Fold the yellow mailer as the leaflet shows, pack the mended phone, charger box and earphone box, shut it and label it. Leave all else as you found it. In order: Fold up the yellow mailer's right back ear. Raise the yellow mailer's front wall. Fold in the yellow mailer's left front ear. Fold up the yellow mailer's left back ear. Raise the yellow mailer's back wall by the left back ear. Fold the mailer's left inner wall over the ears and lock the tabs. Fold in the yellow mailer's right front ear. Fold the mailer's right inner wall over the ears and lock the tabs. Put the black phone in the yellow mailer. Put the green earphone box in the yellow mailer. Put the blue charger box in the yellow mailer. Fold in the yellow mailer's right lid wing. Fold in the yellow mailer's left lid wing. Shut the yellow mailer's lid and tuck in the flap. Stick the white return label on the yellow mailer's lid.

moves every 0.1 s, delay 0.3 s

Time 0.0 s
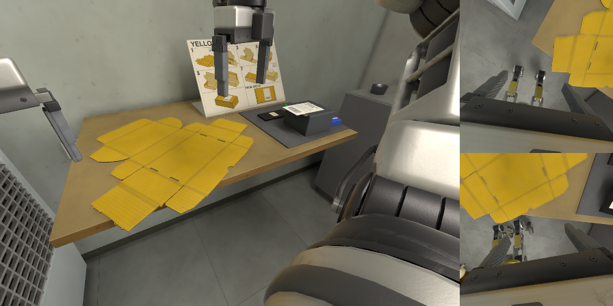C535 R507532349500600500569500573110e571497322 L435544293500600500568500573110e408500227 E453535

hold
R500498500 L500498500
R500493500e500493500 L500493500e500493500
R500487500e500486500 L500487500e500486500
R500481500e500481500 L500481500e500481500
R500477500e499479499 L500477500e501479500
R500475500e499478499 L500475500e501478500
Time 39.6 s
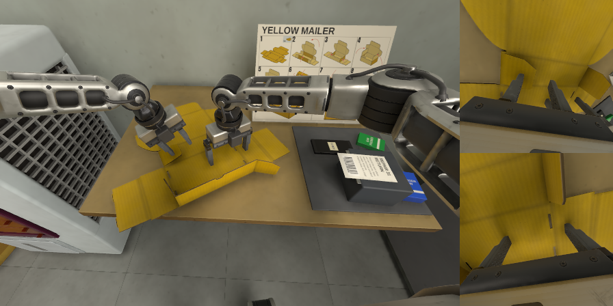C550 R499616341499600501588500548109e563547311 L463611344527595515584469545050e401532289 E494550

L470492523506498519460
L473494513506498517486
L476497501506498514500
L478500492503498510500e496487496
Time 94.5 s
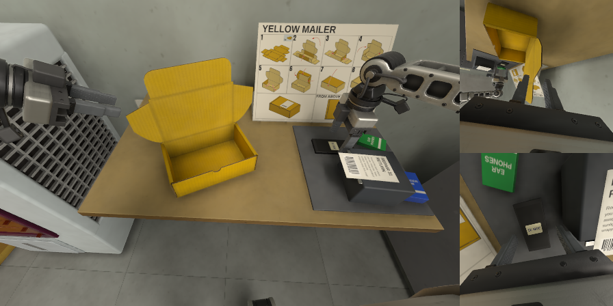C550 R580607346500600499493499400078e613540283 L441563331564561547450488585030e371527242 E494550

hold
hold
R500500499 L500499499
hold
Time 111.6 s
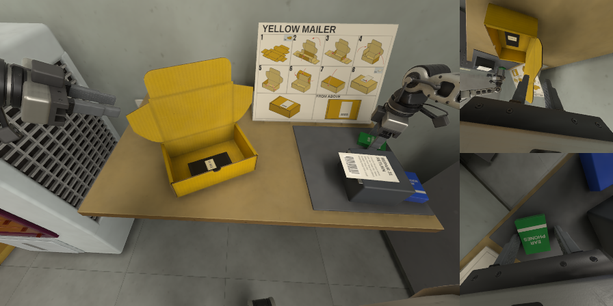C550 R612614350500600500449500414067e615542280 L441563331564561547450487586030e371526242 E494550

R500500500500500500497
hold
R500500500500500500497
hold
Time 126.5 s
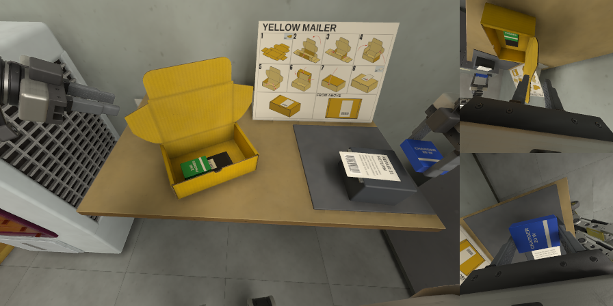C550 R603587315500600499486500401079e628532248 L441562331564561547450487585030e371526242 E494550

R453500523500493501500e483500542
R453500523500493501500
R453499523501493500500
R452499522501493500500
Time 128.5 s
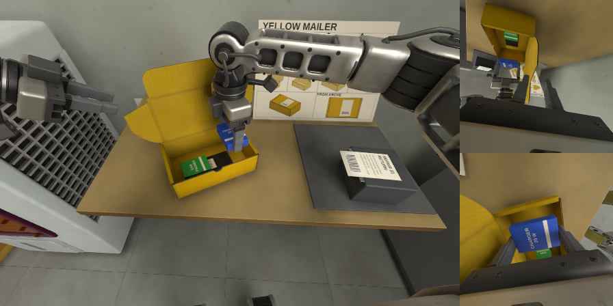C550 R499593334501600499539499408079e567537311 L441561331564561547450487585030e371526242 E494550

R500518500
R500512500501500501511
hold
R501501500500500500500
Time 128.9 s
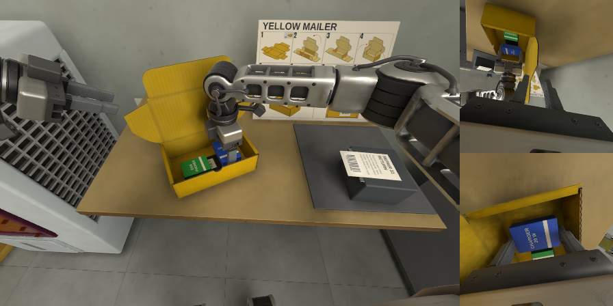C550 R496608334501600499539499408079e564545311 L441561331564561547450487586030e371526242 E494550

hold
R500500500
hold
hold
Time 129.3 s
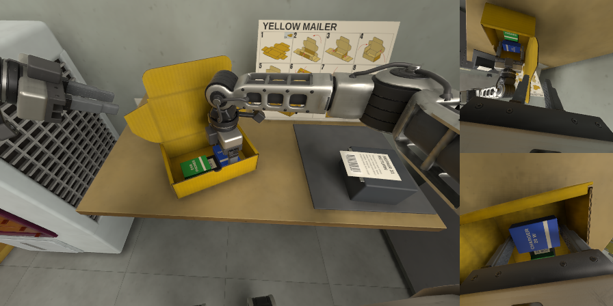C550 R496611334500600500539500408090e564546311 L441561331564561547450487586030e371526242 E494550

R500478500
R500456500
R504449499
R509454497500500501460
R515465502500501505460
R520477508500502510460
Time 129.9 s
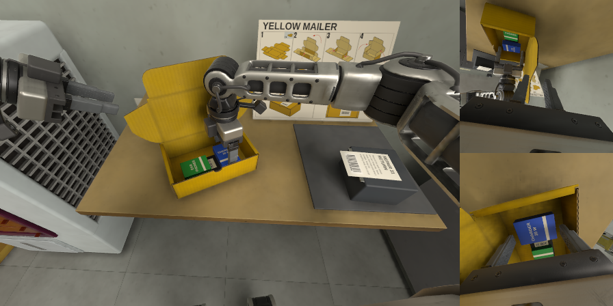C550 R496602334500600500539500408090e565542311 L441561331564561547450487586030e371526242 E494550

R524486512500502514466
R526490514500502516500
R526491516500502517500
R526491516500502517500 L503500501500501500500
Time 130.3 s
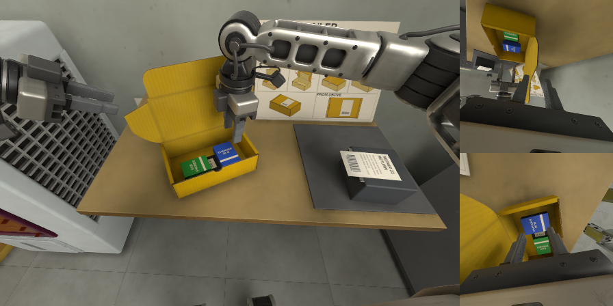C550 R502586335492600500538503407045e574536310 L441561331564561547450487586030e371526242 E494550

R524491517500503516500 L518501506500503496500
R522491519500503516500 L535503512499505492500
R520492523500502516500 L542508515498506492500
R518492527500502516500 L541511516498506493500e514499538
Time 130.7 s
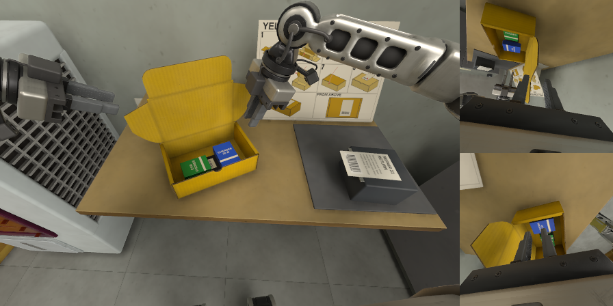C550 R514582342468595501533513406020e592539302 L442561331565561546450487586030e371526242 E494550

R513492530501503517500 L539514516499506494500
R508493533501503516500 L535516515499505495470
R496496540500503513500 L521511508
R483498544500503511500 L507503502500500499500
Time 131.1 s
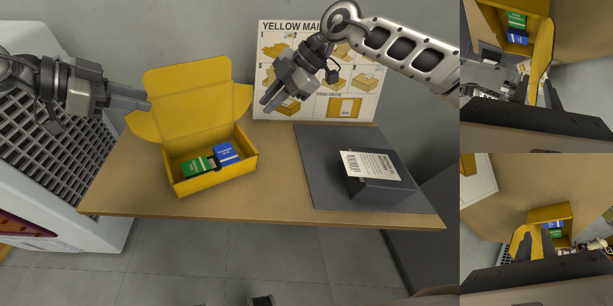C550 R523578351446584503525520405020e600543296 L458564337575554539457495590030e376526257 E494550

R473500534500503509500
R470500519501503507500
R473499499501502504500
R479497483499500502520
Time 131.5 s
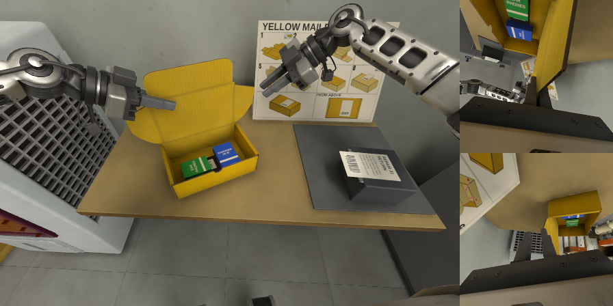C550 R522576368430571506517525404020e592546300 L468569341578551535460498592003e380528266 E494550

R492498479495497503500
R504499482491493506523
R504500486488491507500
R497500485488489507500
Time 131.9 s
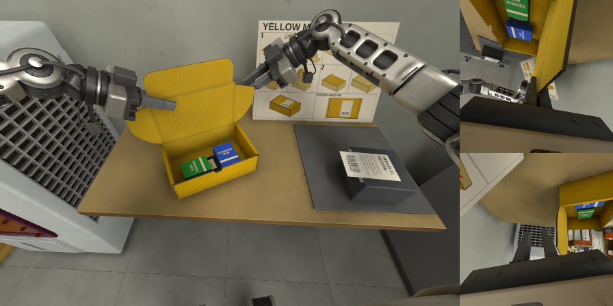C550 R510576369425565508513526404037e587548303 L468569341578551535460497592003e380528266 E494550

R489500480488488508500
R483500476488488508500
R477501476489488508500
R474501478491490508500
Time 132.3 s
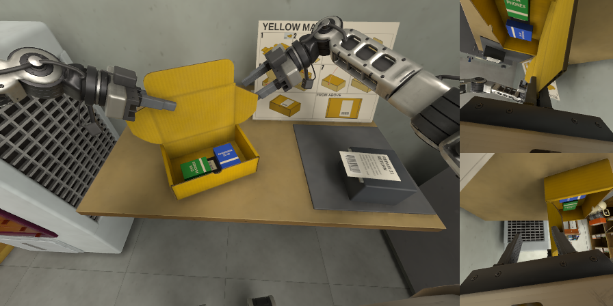C550 R511576363419558489522512403060e585550303 L468569340579551534462498592003e380528266 E494550

R472500487494494505500
R472500497498498502480
R476501498
R483503496
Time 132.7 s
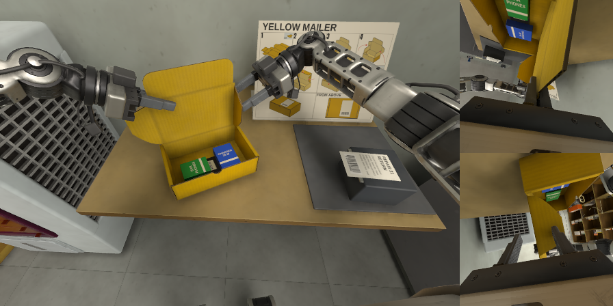C550 R502576353417544467537501407060e577554305 L468569340579551535461498592003e380528266 E494550

R491502496
R496501498500500500500 L501500499
hold
R500500500500500500460
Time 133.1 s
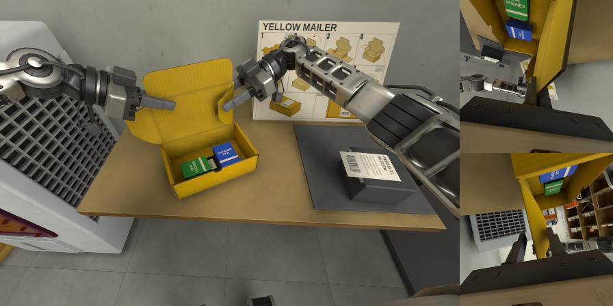C550 R493577351417542464539500408041e571555307 L468569341578551536460497592003e380528266 E494550

hold
hold
L501500499500501499500
hold
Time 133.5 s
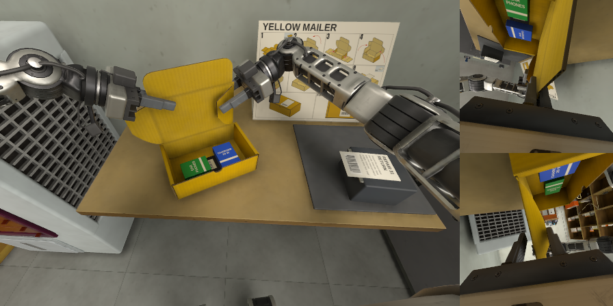C550 R492577351417542464540500408035e571556307 L468569341578551536460497592003e380528266 E494550

hold
L501500499500500499522
hold
hold
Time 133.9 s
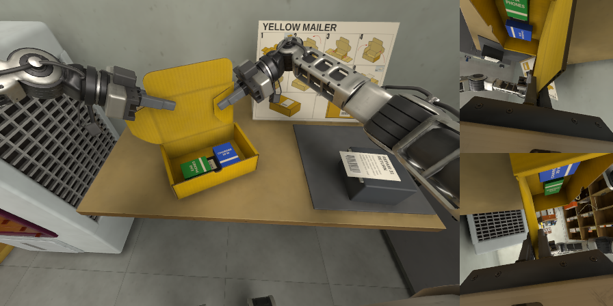C550 R492577351417542463541500409009e571556307 L468569341578551535460498592003e380528266 E494550

L499500500501500500500
L497498498
L482489491501496503500
L466480483502492507500
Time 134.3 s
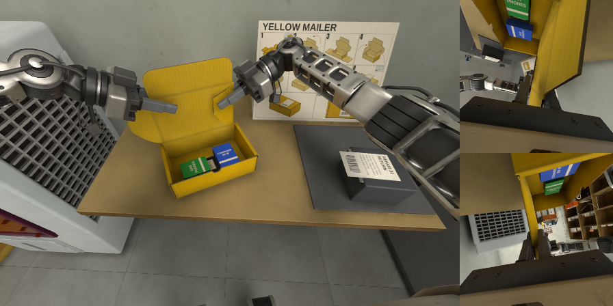C550 R492577351417542464540500408008e571556307 L468569340579551535460498592025e380528266 E494550

L458480480502490510500
L458487485503489510500
L468498499503491509500
L479506512502493508500
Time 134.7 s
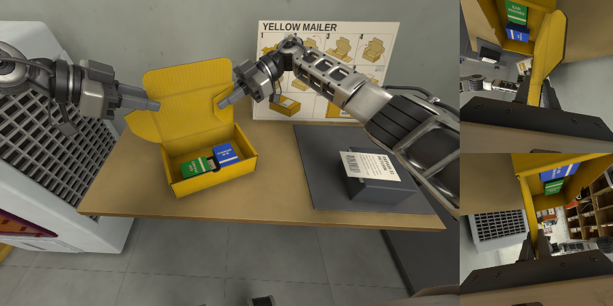C550 R492577351417542464540500408008e571556307 L458563336572555542454493588025e376525258 E494550

L485510520502494508500e504491509
L487512518502494508500
L491522506503493508500
L495533495504492508516
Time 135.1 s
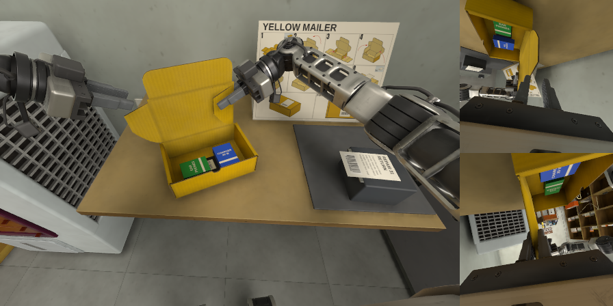C550 R492577351417542464540500408008e571556307 L445563337558561553444483581025e373522248 E494550

R500500500 L500526486502497502500
L504512482499504493530
L506509483496509488500
L511504490497511487500
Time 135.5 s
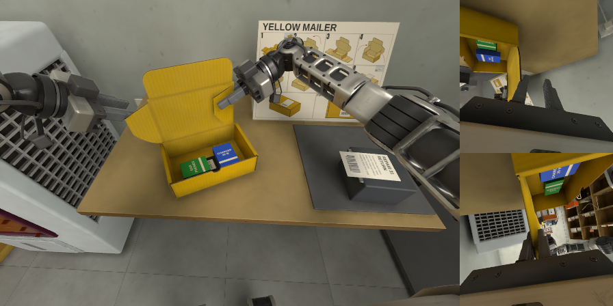C550 R492577351417542464540500408008e571556307 L442573338546564562439472574040e374520250 E494550

L519501494498512487500
L527501495498513486500
L532501498498513486500
L535500502499512487500
